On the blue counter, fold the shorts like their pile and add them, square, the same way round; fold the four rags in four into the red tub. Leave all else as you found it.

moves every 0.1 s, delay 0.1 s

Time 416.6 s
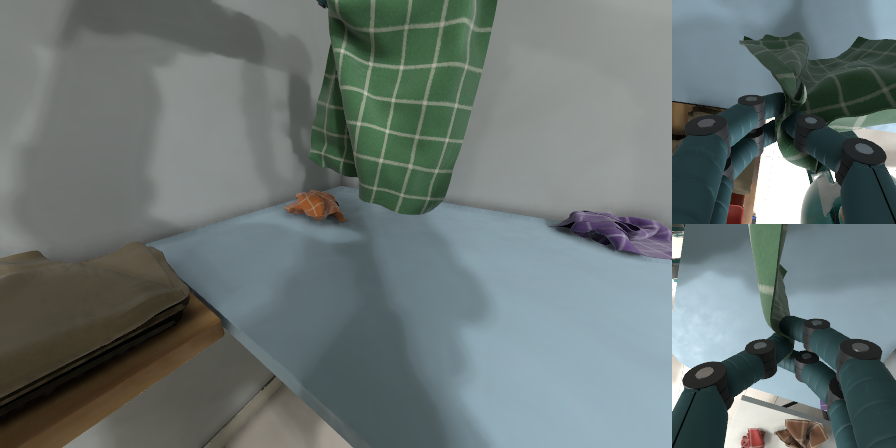C522 R540456330500600501518500598000t500498644i512505648m488498645e583426276 L499461342500600500586500449000t500505646i512496647m488495648e441420298 E510522

hold
hold
hold
hold
hold
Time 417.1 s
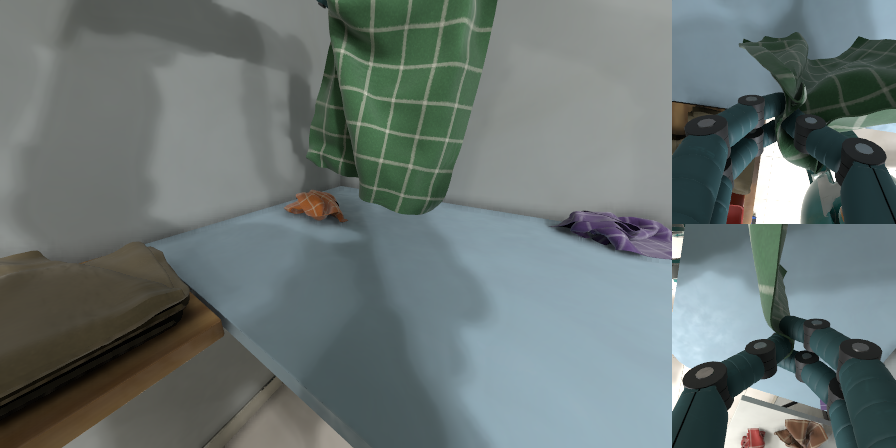C522 R540456330500600501518500598000t500498644i512505648m488498645e583426276 L499461342500600500586500449000t500505646i512496647m488495648e441420298 E510522

hold
hold
hold
hold
hold
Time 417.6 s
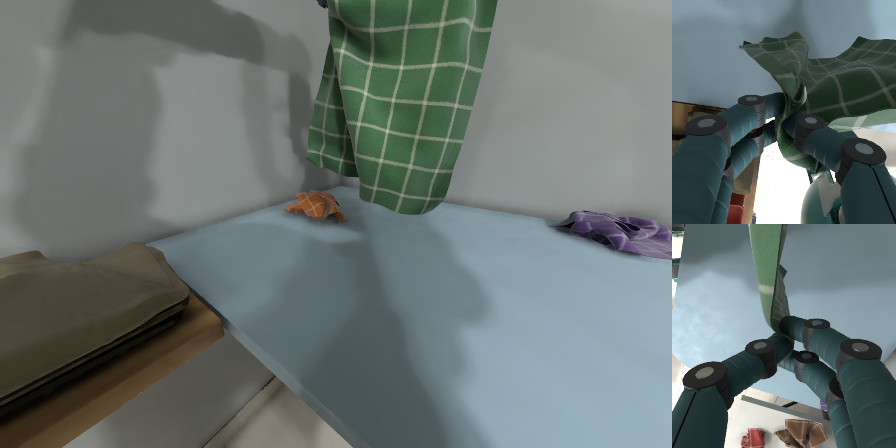C522 R540456330500600500518500598000t500498644i512505648m488498645e583426276 L499461342500600500586500449000t500505646i512496647m488495648e441420298 E510522

hold
R500499500501500499500 L500499500500501499500t500473482i500522487m500524486
R500497499502500499500 L500498500t500487491i500509494m500510493
R501495499504500499500e503491494 L500498499500502498500t500510498i500488499m500490498
R502494499505500499500e505490492 L501497499500503498500t500523500i500479500m500480499
R501493499505500499500e505493493 L500496500500502498500t500526501i500475500m500476500
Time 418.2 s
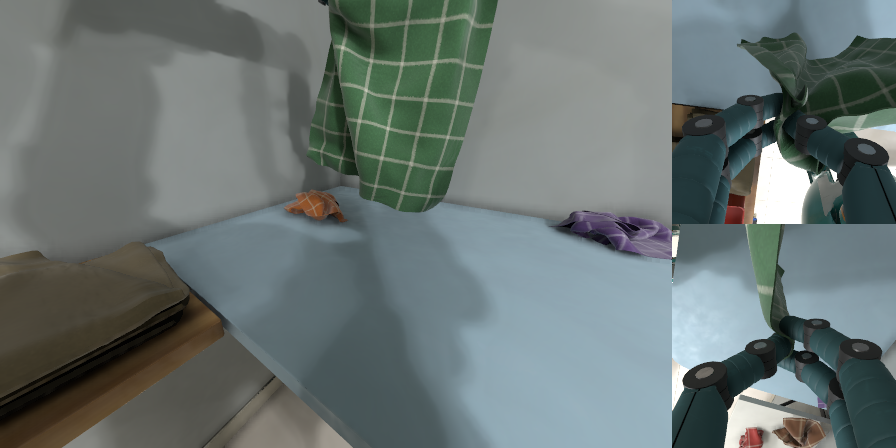C522 R540454330501600505518495598000t500498644i512505648m488498645e585423274 L499460341502600500585498447000t500508643i512492646m488491646e440420298 E510522

R501494500505500499500e504495495 L501496500500502498500t500518502i500482501m500483501
R501494500505500499500 L501497500500502498500t500507500i500492500m500492500
R501493499505500499500 L501497500500502497500t500501500m500498500
R501493499505500499500 L501496499499502497500t500499500
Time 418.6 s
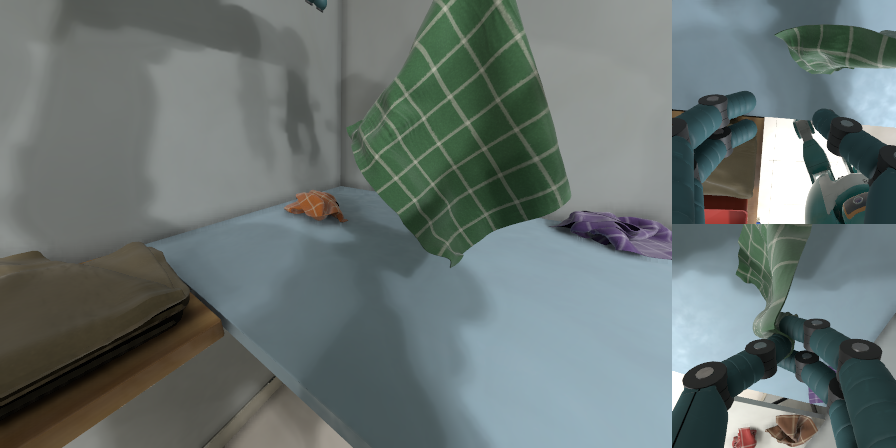C522 R541452330503599512518488598000t500498644i512505648m488498646e586422272 L499459341505600500583496445041t500530645i512472646m488472647e439420298 E510522

R501494499505500499500 L500497499499503498500
R501495500504500499500 L500498500
R500496500503500500500 L501498500500501499500
R500498500502500500500 L501499500
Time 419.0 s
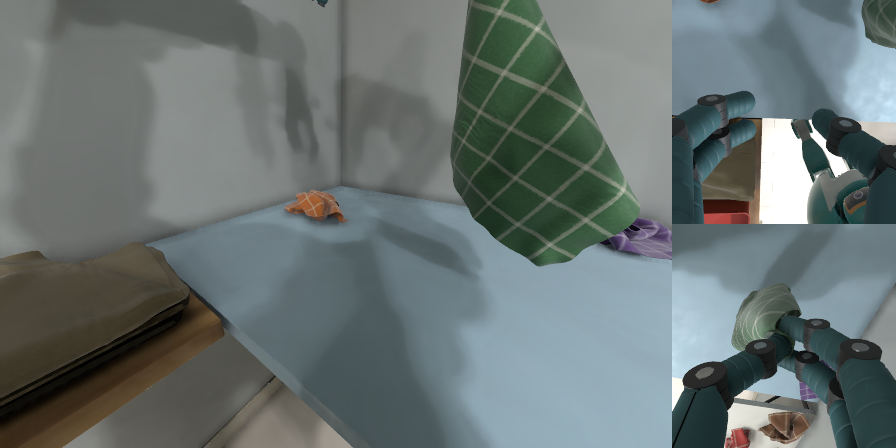C522 R541449330504598519518481596000t500498644i512505648m488498646e588421270 L500457341508600499581493442040t500529645i512472646m488472646e438420298 E510522

hold
hold
hold
hold
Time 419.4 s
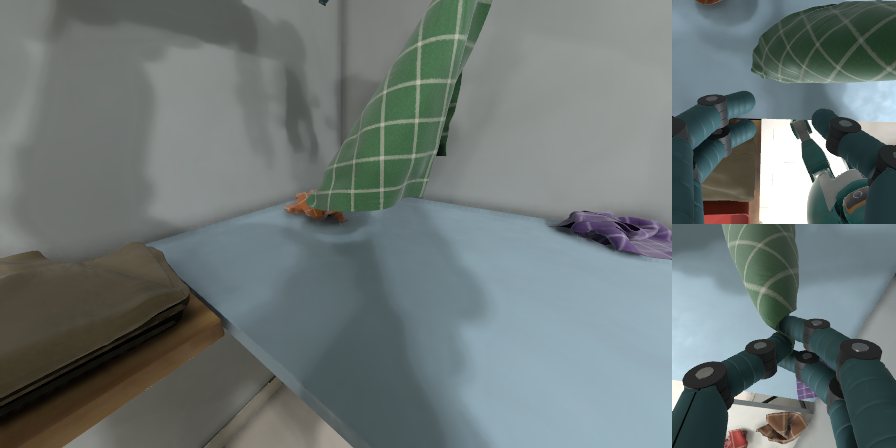C522 R541449330504598521518479596000t500498644i512505648m488498646e588420270 L500457341509600499581492442040t500529645i512472646m488472646e438420298 E510522

hold
hold
hold
hold
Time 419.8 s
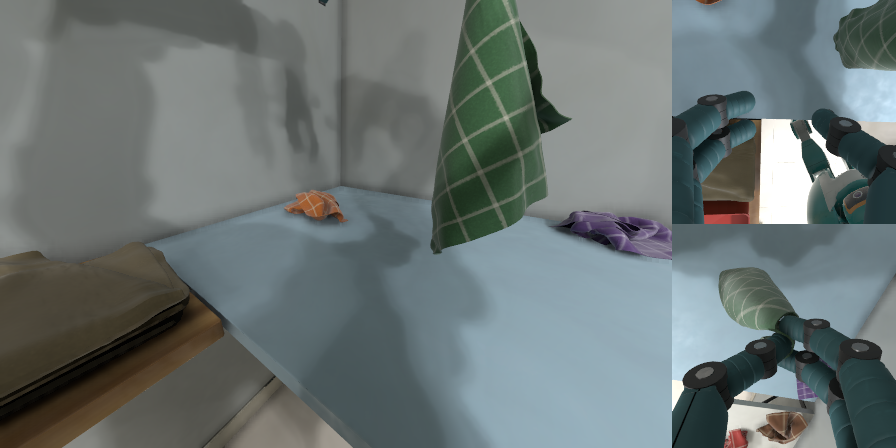C522 R541449330504598520518479596000t500498644i512505648m488498646e588420270 L500457341509600499581492442040t500529645i512472646m488472646e438420298 E510522

hold
hold
hold
hold
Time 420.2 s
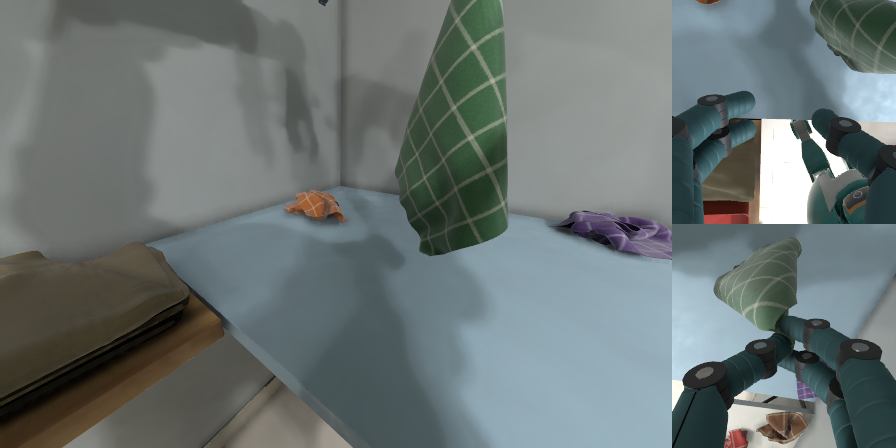C522 R541449330504598520518479596000t500498644i512505648m488498646e588420270 L500457341509600499581492442040t500529645i512472646m488472646e438420298 E510522

hold
L497501500501503498500
R500499500 L495502500501507496500
R500498500501500500500 L492503501501510494500
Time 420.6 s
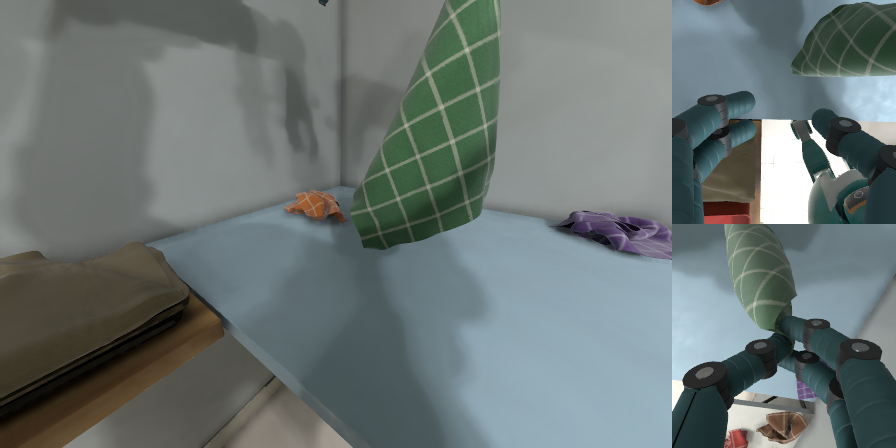C522 R541449330504598520518479596000t500498644i512505648m488498646e588420270 L500457341510600499580492440040t500529645i512472646m488472646e437420298 E510522

R500498500 L490504501501512492500
R500498500501500500500 L489504501501513491500
R500498500502500499500 L489504501502514491500
R501498500 L489504500502514491500
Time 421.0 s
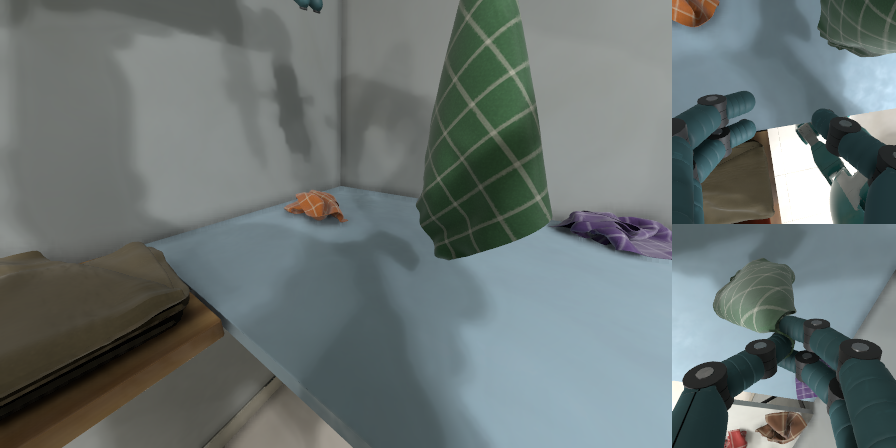C522 R541448330504598522518478596000t500498644i512505648m488498646e589420270 L496459341520598498567484427040t500529645i512472646m488472646e427424299 E510522

R501498499501500500500 L489505500501514491500
R500498499501500500500 L492508500502513491500
R500498500 L495511500504513491500e480510498
R500498500501500500500 L498515499505512491500
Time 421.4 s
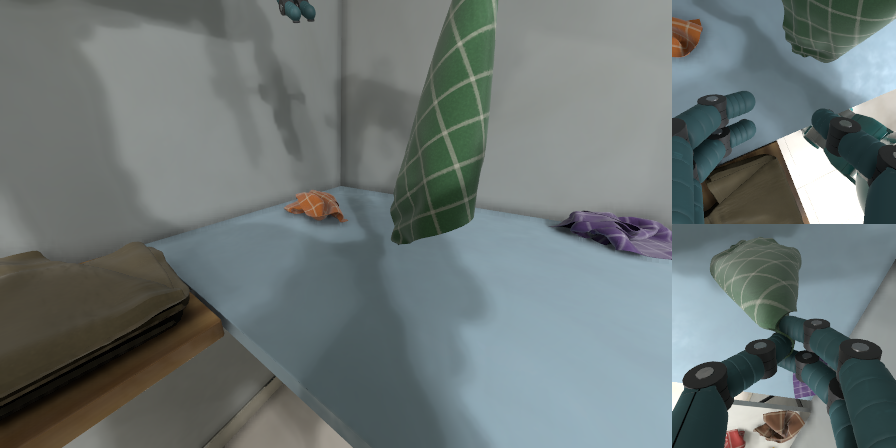C522 R541447329505597524518476595000t500498644i512505648m488498646e589420269 L492462341533594495547479414040t500529645i512472646m488472646e417429299 E510522

R500498500 L501518498505511491500
R501498500501500500500 L502519498506512490500
R501498500502500499500 L502519498506512490500
L502519498506512490500
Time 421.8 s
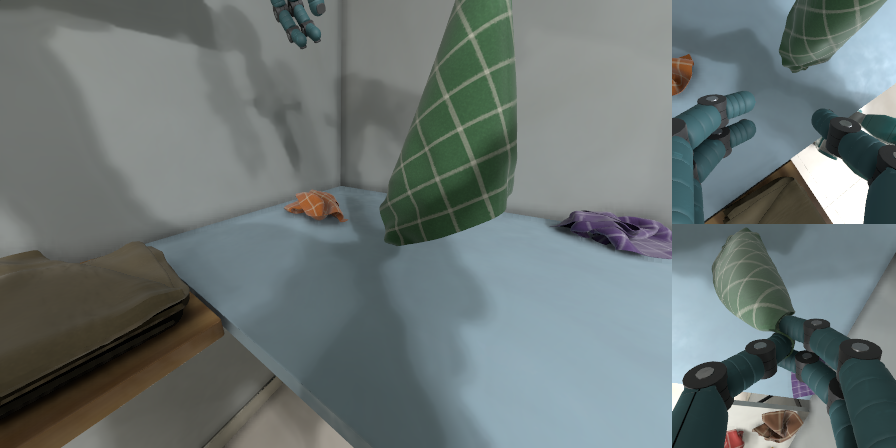C522 R542446330505597525518474595000t500498644i512505648m488498646e589419269 L492469341545589495527481406040t500529645i512472646m488472646e409435299 E510522

R500498500501500500500 L502519498506512490500
R500498500501500500500 L502520498506511491500
R501498500 L503520498506511491500
R501498500501500500500 L503519498506512490500
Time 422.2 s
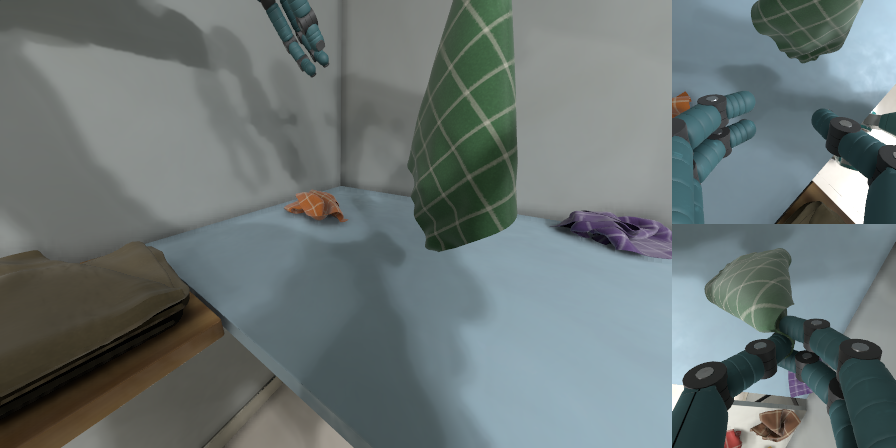C522 R542445329505596527518472594000t500498644i512505648m488498646e590419268 L493477340557582494507488401040t500529645i512472646m488472646e402443298 E510522

R501498500502500500500 L502520499505512490500
R500498500 L502520499505511490500e492517499
R500498500501500500500 L503520498505510490500
R500498499501500500500 L505520498502507488500
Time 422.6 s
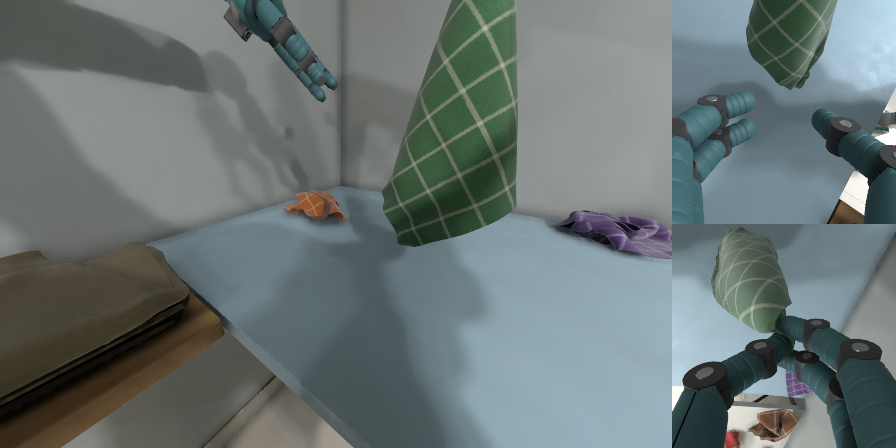C522 R542444329506596529518470594000t500498644i512505648m488498646e590418268 L495486339567573489488497401040t500529645i512472646m488472646e398451298 E510522

R501499499501500499500 L507520499499503485500
R501498500501500499500 L508520499498500484500
R500498500501500500500 L509520498497500484500
R500498500501500500500 L509520498497500484500
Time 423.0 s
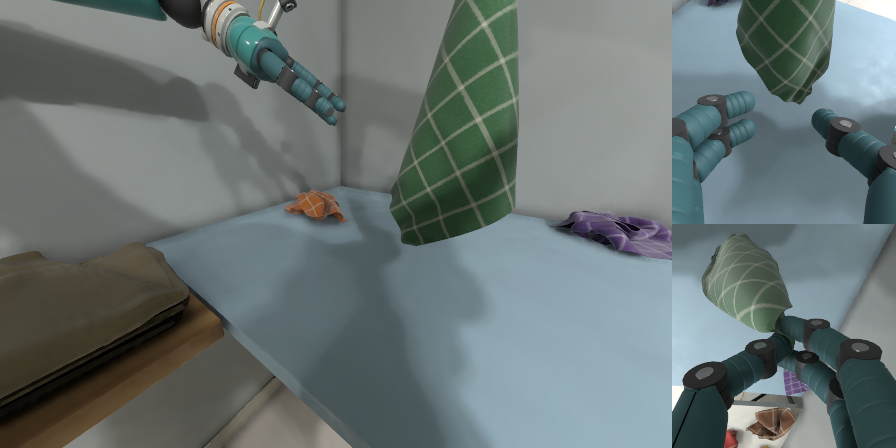C522 R542444329506595531517469593000t500498644i512505648m488498646e591418267 L498495338580557485481501402040t500529645i512472646m488472646e395463297 E510522

R501498500501500500500 L509520499497499484500
R500498500502500500500 L509520499497500484500e501543496
R500498500 L508520499497500484500e504548495
L506517499497500487500e505541494
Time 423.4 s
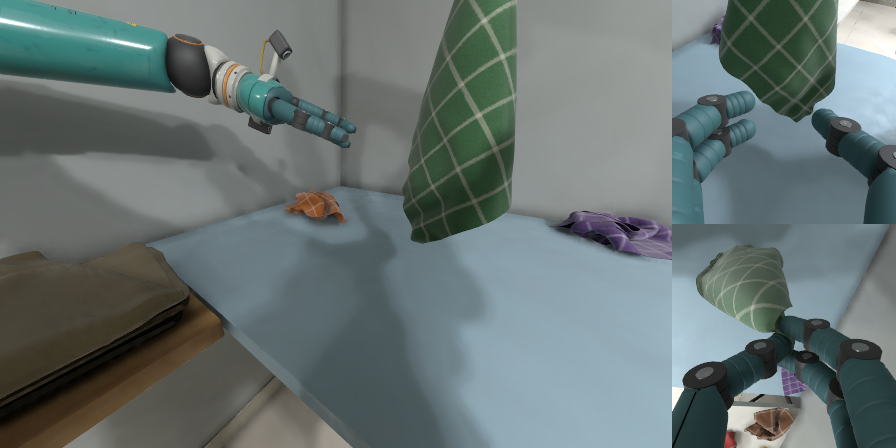C522 R542443329506594533518467593000t500498644i512505648m488498646e591418267 L503503337592535483481501402040t500529645i512472646m488472646e394479296 E510522

R500499500 L504511499498500491500e505530495
L502505500499500495500e503515497
hold
hold
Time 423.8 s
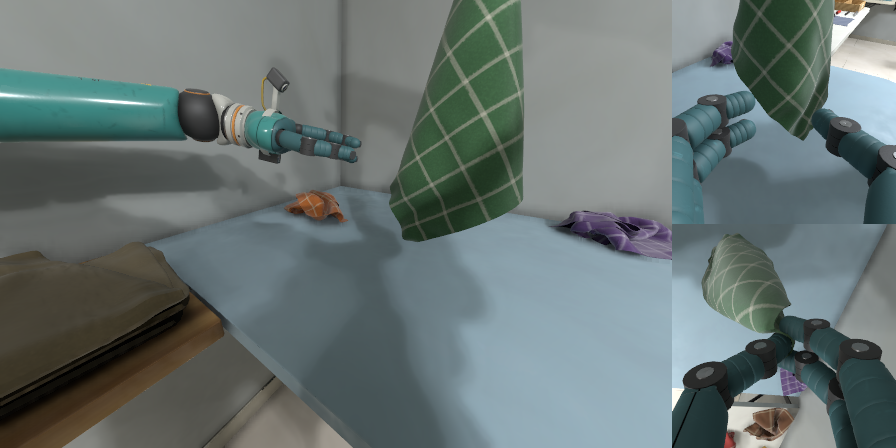C522 R542442329506594533518466593000t500498644i512505648m488497645e591418266 L505508336596521482481500402040t500529645i512472646m488472646e396492294 E510522

hold
hold
hold
hold
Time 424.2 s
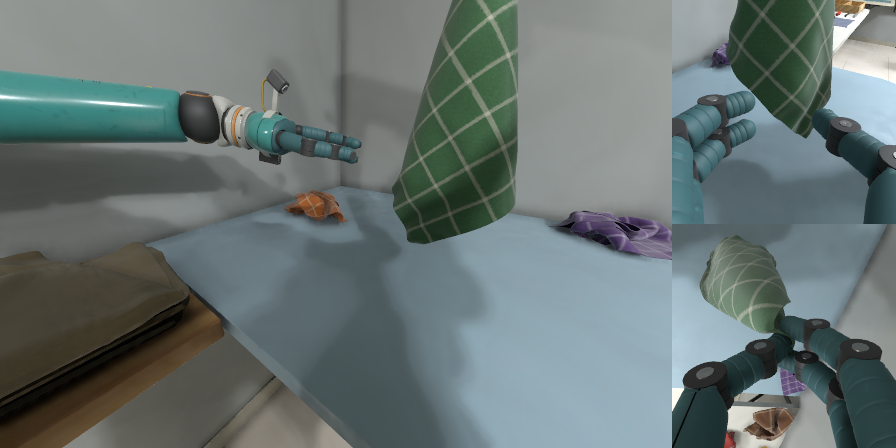C522 R542442329506594533518466593000t500498644i512505648m488497645e591418266 L505508337596521482481500402040t500529645i512472646m488472646e396492294 E510522

hold
hold
hold
hold
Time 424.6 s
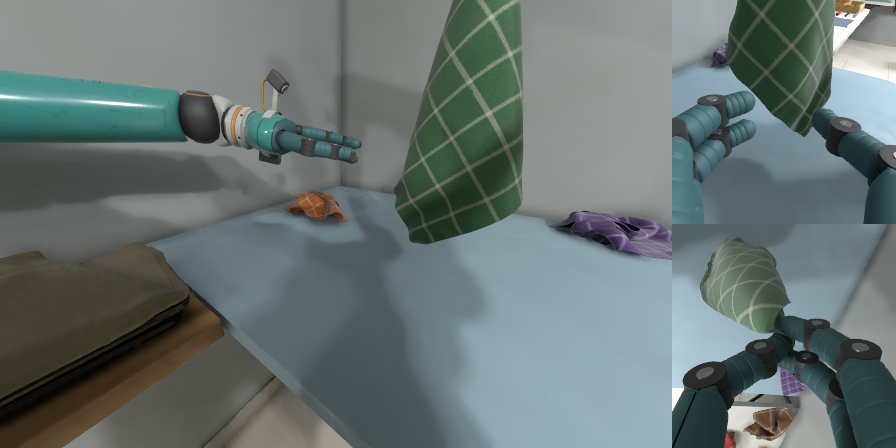C522 R542442329506594533518466593000t500498644i512505648m488497645e591418266 L505508337596521482481500402040t500529645i512472646m488472646e396492294 E510522

hold
hold
hold
hold
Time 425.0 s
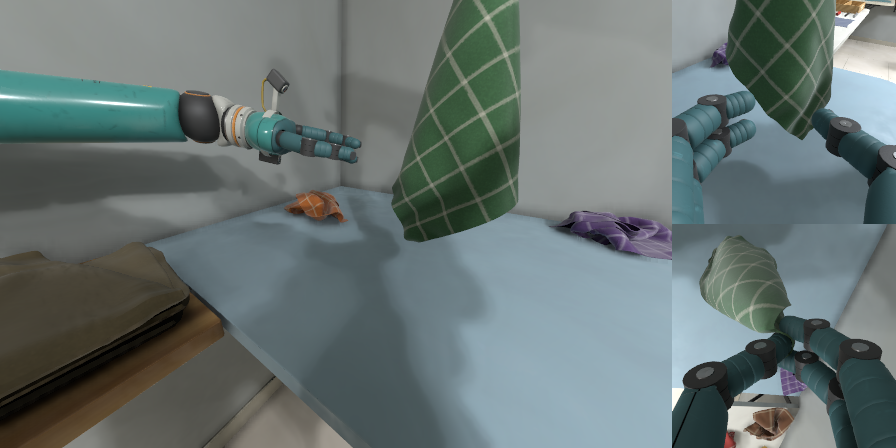C522 R542442329506594533518466593000t500498644i512505648m488497645e591418266 L505508337596521482481500402040t500529645i512472646m488472646e396492294 E510522

hold
hold
hold
hold
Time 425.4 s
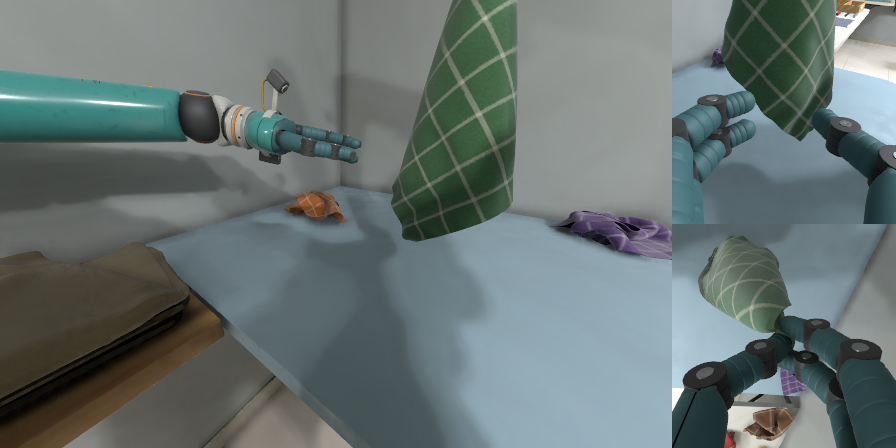C522 R542442329506594533518466593000t500498644i512505648m488497645e591418266 L505508337596521482481500402040t500529645i512472646m488472646e396492294 E510522

hold
hold
hold
hold
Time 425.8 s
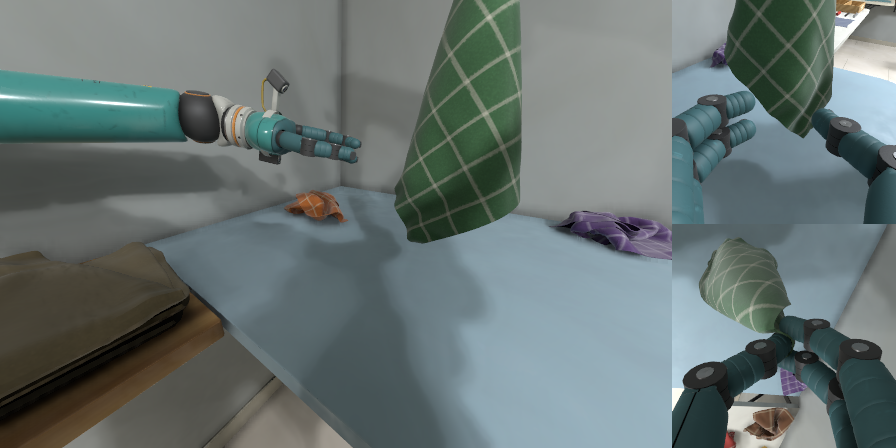C522 R542442329506594533518466593000t500498644i512505648m488497645e591418266 L505508337596521482481500402040t500529645i512472646m488472646e396492294 E510522

hold
hold
hold
hold
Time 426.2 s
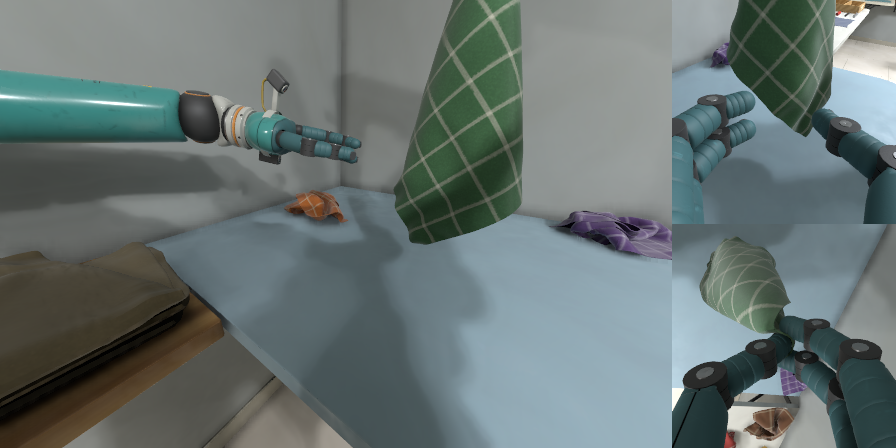C522 R542442329506594533518466593000t500498644i512505648m488497645e591418266 L505508337596521482481500402040t500529645i512472646m488472646e396492294 E510522

hold
hold
hold
hold
